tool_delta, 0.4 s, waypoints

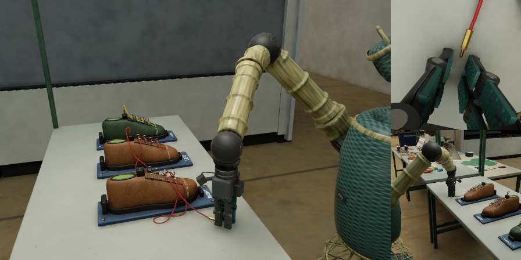R 80 587 824, 0 100 0, 45 0 89, 19. Camera 1426, 0 35 94, 100 1 0

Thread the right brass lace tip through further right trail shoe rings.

R538497485500500500501
